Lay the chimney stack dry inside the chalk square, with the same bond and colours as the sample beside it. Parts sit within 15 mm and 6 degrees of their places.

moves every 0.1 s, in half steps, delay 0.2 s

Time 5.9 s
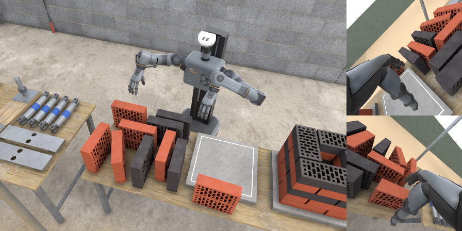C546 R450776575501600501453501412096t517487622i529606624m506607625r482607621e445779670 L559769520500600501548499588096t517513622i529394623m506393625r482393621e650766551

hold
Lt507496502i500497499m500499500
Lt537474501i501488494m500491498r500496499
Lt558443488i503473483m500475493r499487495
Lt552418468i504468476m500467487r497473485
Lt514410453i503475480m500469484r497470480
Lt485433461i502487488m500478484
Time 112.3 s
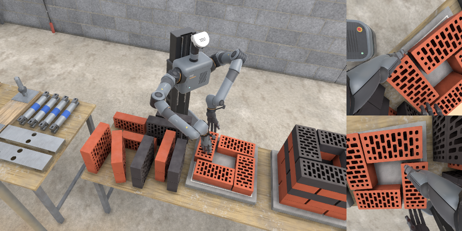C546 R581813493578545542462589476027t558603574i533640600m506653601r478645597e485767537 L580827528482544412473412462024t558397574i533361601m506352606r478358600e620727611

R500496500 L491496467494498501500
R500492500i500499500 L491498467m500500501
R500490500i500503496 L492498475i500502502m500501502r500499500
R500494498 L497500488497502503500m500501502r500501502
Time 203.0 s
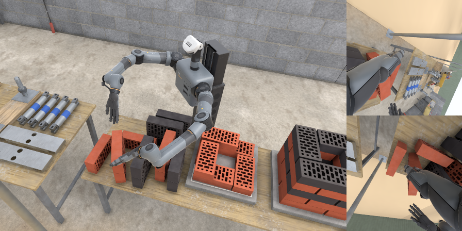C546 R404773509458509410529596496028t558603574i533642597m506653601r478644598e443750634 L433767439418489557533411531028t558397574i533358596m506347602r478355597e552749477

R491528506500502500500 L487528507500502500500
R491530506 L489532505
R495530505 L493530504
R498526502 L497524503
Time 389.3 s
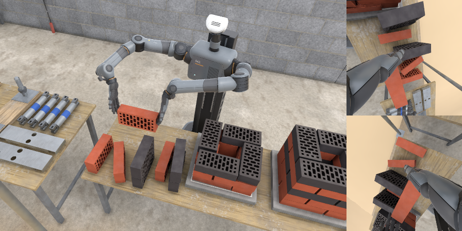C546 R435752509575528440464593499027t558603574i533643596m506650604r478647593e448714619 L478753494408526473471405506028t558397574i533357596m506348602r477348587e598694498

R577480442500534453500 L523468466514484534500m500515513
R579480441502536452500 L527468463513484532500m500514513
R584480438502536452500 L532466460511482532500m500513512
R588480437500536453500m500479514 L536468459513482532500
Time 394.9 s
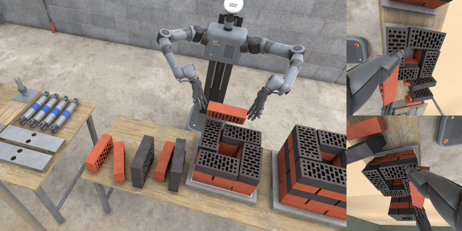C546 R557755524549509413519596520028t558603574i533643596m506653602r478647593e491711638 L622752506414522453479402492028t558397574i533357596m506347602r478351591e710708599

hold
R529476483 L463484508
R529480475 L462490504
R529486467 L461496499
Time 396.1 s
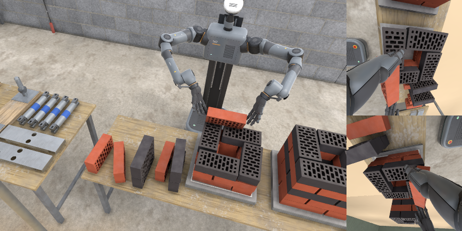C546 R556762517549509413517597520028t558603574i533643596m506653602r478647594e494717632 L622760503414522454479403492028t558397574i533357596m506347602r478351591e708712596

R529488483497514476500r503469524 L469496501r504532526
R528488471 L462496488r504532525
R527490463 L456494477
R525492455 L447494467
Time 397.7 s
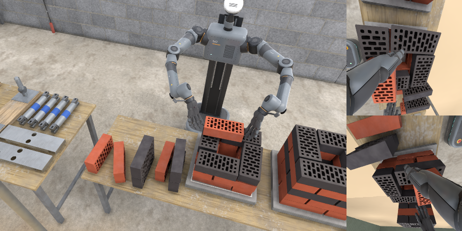C546 R550771496548509413518596520028t558603574i533643596m506653602r478642599e508730619 L616770481414523454478403492028t558397574i533357596m506347602r478351591e690722581

Rr502480516
R542486505r502481515 L453482519r504533527
R545486517 L457482528510492526500
R545486527497514476500r502482514 L461486537
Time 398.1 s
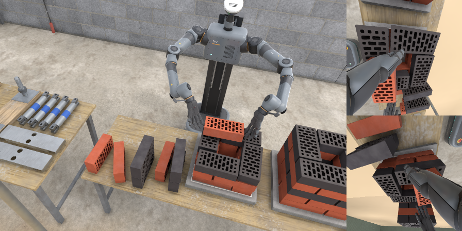C546 R550772496548509413518596519028t558603574i533643596m506653602r478642600e507730620 L616769481414523454478403493028t558397574i533357596m506347602r478351590e690722581

R544486533r502483514 L464486541508492527500r504534528
R542488534497514476500r502484513 L468490542508494525500
R541492528 L472496539507496523500
R536494516497512478500r502485513 L472496531507494521500r504531525
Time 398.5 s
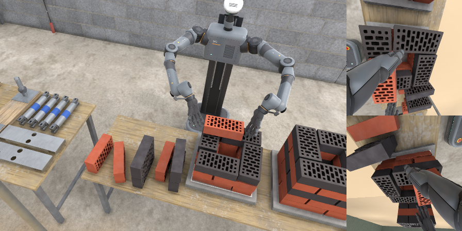C546 R550772503546509411518597519028t558603574i533643596m506653602r478642600e501727624 L617771487413523456478403493028t558397574i533357596m506347602r478353593e695722584

R533498511498510480500 L473500525r504530523
R525504511498508482500r501487511 L480504519508494519500
R513506511499506486500 L489506515505496513500
R501504512497504488500r501487510 L498500511505496511500r503526518
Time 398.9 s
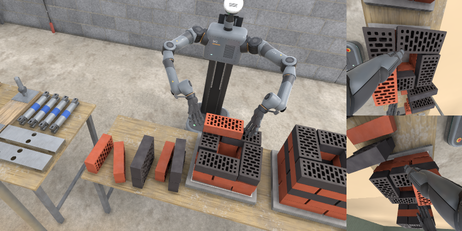C546 R551774505545508411518597518028t558603574i533643596m506653602r479640602e499727626 L619773489413523457477403494028t558397574i533357596m506347602r478358600e698722586

R490500512498504492500r501490508 L508496506504496507500r503524515e509498504
R484482510499504494500r501493505 L513476501501496506500r502518510e510486508
R481460508500502498500r500499501 L515456501501498504500r501510505
R490442510502502500500r499510492 L511438502r501501500
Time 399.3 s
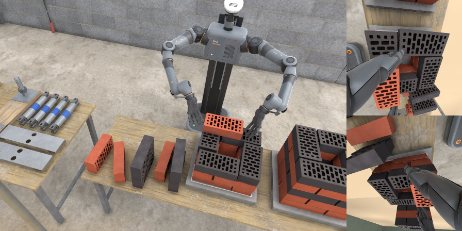C546 R549774508545508411518597517028t558603574i533643596m506653602r480628612e498727628 L623773491413523457477403495028t558397574i533357596m506347602r481380616e699721587

R507430513504504499500r499512490 L511428504502502502500r498483490
R531438520510508500500r499511490 L524434505502506500500r498478485
R550454530516510500500r499508492 L534450507502510498500r498481486
R566476540521512501500r499505494e521426491 L543470509501516496500r499490491
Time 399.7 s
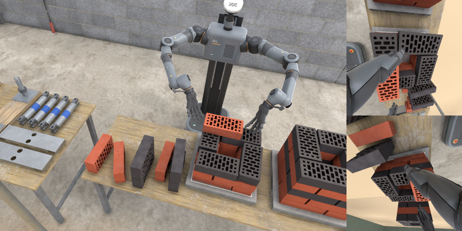C546 R548762510543510410518596519028t558603574i533643596m506653602r479638604e496717630 L625761491412523459477403494028t558397574i533357596m506347602r480375613e701716589

R578494548525514501500e530426487 L550486511503520495500r499492493
R584506553529516500500 L553496515503520493500r499494495
R586510556528516498500 L553498517503520493500r500496496
R586514556530516497500 L551502519503522493500
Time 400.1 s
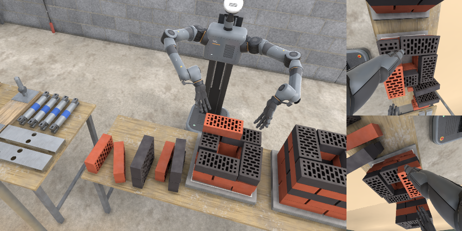C546 R563759520534525409520592533028t558603574i533643596m506653602r478644597e502701627 L635756494409527470473404495028t558397574i533357596m506347602r478358600e703715591

R584514557530514495500 L549502520502522491500r500498498
R584516557529514493500 L548500520502522491500r500498497
R583516557527514492500 L546500522502522491500
R583516557526512490500 L545502525500520492500
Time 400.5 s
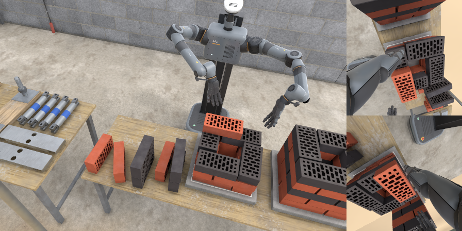C546 R584763534524546414529581551028t558603574i533643596m506653602r478644597e512694622 L647756499407534487466406499028t558397574i533357596m506347602r478357598e705715592

R582518555526510488500 L543502525501520494500
R582518555524510487500 L541500528501520494500
R580518556522510487500 L539502528500520492500
R575518553520508487500 L535502529500520492500
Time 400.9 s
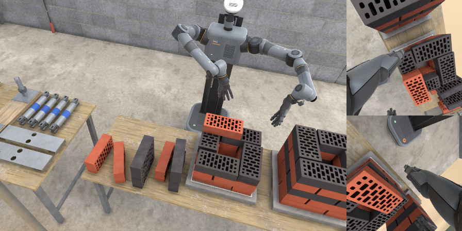C546 R600767545521558421539569561028t558603574i533643596m506653602r478644597e520693617 L656756504407538500462408504028t558397574i533357596m506347602r478358600e707714594

R566516547518506488500e529504485 L532500526501518494500r500497497
R551514536514506489500 L525500521501514494500
R536510525508504492500 L516500515499508496500r500497497
R520504514505500495500 L506500509500504498500r500498497
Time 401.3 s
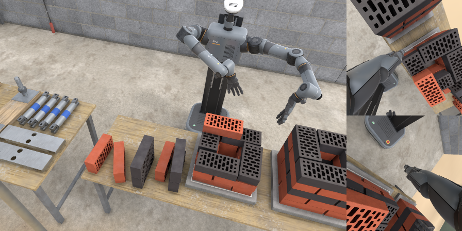C546 R617771557521567429550555567028t558603574i533643596m506653602r478644597e527693614 L664757511411543514458410510028t558397574i533357596m506347602r478356598e709713596

hold
hold
Lr500499498
Lr500499498
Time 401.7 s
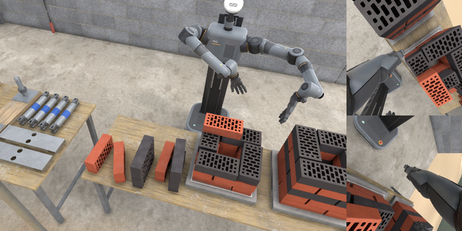C546 R619772559523569431551552568028t558603574i533643596m506653602r478644597e528694613 L665757512412544515457410510028t558397574i533357596m506347602r478357599e709713597

Lr500498497
B502500499
Lr500497497 B509500495
B519500490
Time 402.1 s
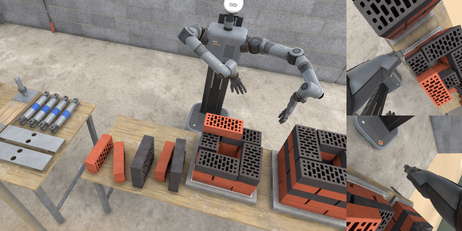C546 R619772558523568431551552568028t558603574i533643596m506653602r478644597e528694613 L665757512412544515457410511028t558397574i533357596m506347602r478358600e709713597

Lr500497497 B530500484
Lr500498497 B539499480
R494504493 B547499475
L495502497 B554499473
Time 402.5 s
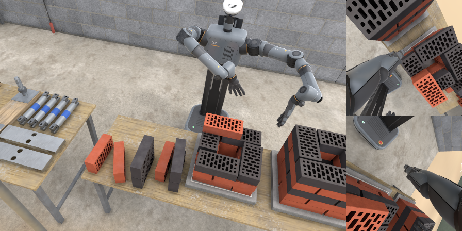C546 R609772544519568430554552566028t558603574i533643596m506653602r478644597e521694605 L652757496412544520458410513028t558397574i533357596m506347602r478356598e702713581

Lr500499498 B558498472
L498500498 B562498470
B564498470
B565498470
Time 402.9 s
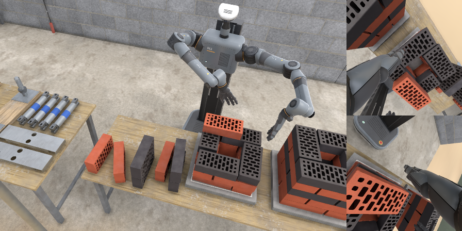C546 R587772520513568428560552561028t558603574i533643596m506653602r478644597e506694589 L626757468415544527459410516028t558397574i533357596m506347602r478358600e684713550

B563498469
B561498471
B556499474
B550499477
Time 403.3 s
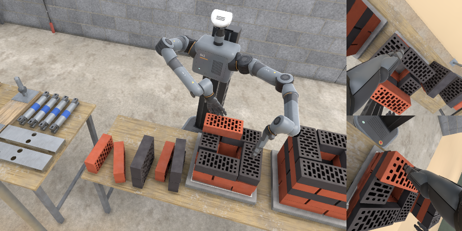C546 R563772497506569428565552555028t558603574i533643596m506653602r478644597e489694573 L597757441418544535461410520028t558397574i533357596m506347602r478358600e662713517

B542499480
B534499483
R503498505 L505496505 B524499489
L505496505 B514500494
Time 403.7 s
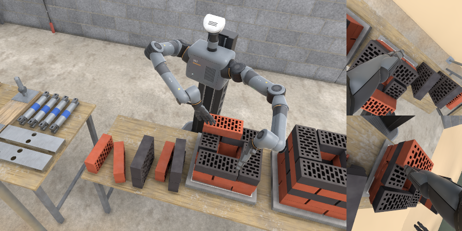C546 R548772484502569427568552551028t558603574i533643596m506653602r478644597e476694563 L578758426420544540462410522028t558397574i533357596m506347602r478358600e645713496

R505496505 B505500497
B500500491
B499500478
L496498501 B500500462
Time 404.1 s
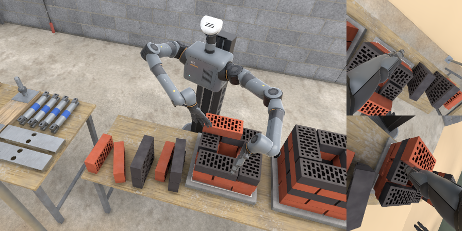C546 R544772482500569427569552550028t558603574i533643596m506653602r478644597e473694562 L573757424420544542463410523028t558397574i533357596m506347602r478358600e641713492

R492502500 L490500500 B500500449
R490502500 L488500501 B500500439
L494498501500502500500 B500500433
R501498504500502500500 B500500429
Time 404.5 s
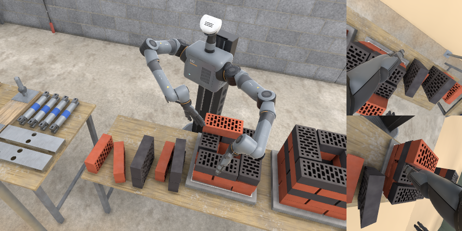C546 R527772487491569428575552540028t558603574i533643596m506653602r478644597e468694576 L548757425427544552466410528028t558397574i533357596m506347602r478358600e625713483

B500500426
L500500502 B500500426
B500500428
B500500434
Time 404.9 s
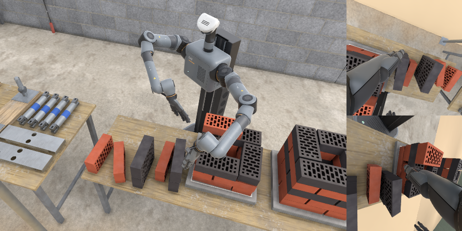C546 R500772502473569433583552519028t558603574i533643596m506653602r478644597e465694600 L505757437442544569474410536028t558397574i533357596m506347602r478358600e597713474

B500500442
L504500499 B500500453
L505500497 B500500465
R503500497 B500500479
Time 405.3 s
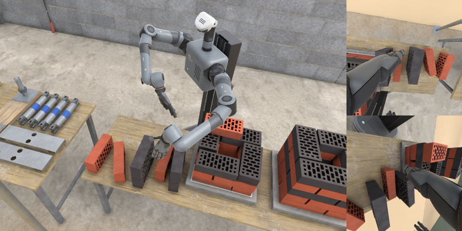C546 R484772516462569438585552505028t558603574i533643596m506653602r478644597e466694619 L478757451455544578480410540028t558397574i533357596m506347602r478358600e573713472

B500500492
R503500497500498500500 L505500497500498500500
hold
hold
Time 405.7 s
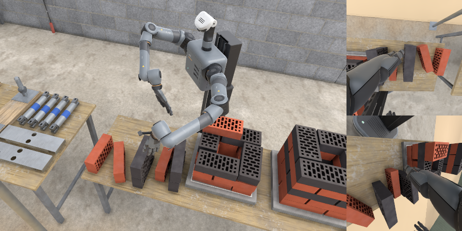C546 R482772518461569439585552503028t558603574i533643596m506653602r478644597e467694623 L475757453456544578481410540028t558397574i533357596m506347602r478358600e568713472

hold
hold
R502514500 L502514498
R505532497 L505532495
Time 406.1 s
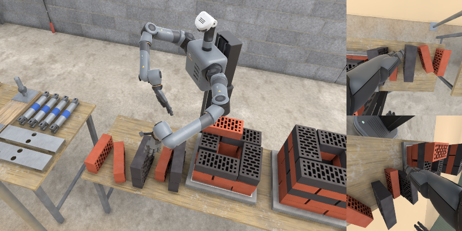C546 R482772518461569439585552504028t558603574i533643596m506653602r478644597e467694623 L475757453456544578481410540028t558397574i533357596m506347602r478358600e569713472

R505550495 L505552495
R503564495 L503566495500498500500
R502578498 L502578498
R500586500 L502588500
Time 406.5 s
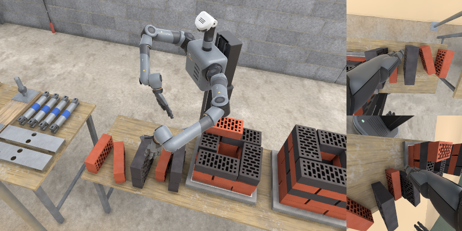C546 R483782517461569439585552504028t558603574i533643596m506653602r478644597e466699620 L476768451456544578481410540028t558397574i533357596m506347602r478358600e569716472

R502590502 L500592500
R500590500 L500590500
R500590500 L500590500
R500588500 L500588500
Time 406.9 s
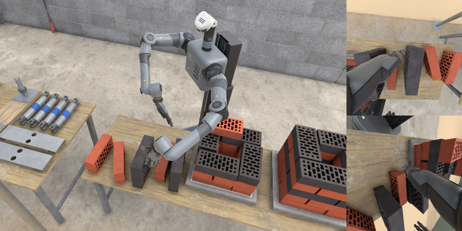C546 R483804517461569439585552504028t558603574i533643596m506653602r478644597e465710615 L476790451455544578481410539028t558397574i533357596m506347602r478358600e567724472

R500584502 L500582500
R500572502 L500572500
R500556502 L500558500
R500540500 L500542500
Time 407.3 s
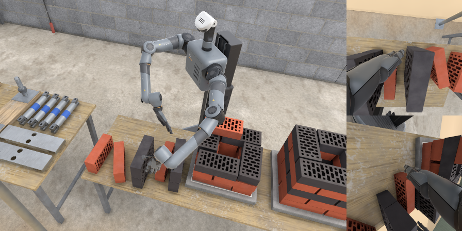C546 R483820517461569439585552504028t558603574i533643596m506653602r478644597e466723612 L476805451456544578481410539028t558397574i533357596m506347602r478358600e564733473

R500520500 L500520502
R500506502
L500498500
hold
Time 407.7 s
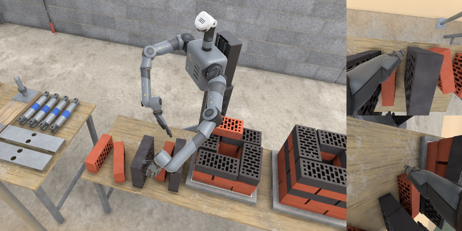C546 R483826517461569439585552504028t558603574i533643596m506653602r478644597e467728611 L477811452455544578481410540028t558397574i533357596m506347602r478358600e562736473

hold
R498510500 L498510500
R498522500 L498522500
R498534502 L496534501
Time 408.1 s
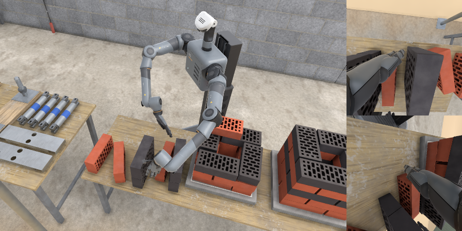C546 R483827517461569439585552504028t558603574i533643596m506653602r478644597e467728611 L476813451455544578481410540028t558397574i533357596m506347602r478358600e562737473

R497542503 L496542501
R494544501 L497544503
R494540499498502500500 L495538505502500500500
R490528492496506501500 L495526513507500496500
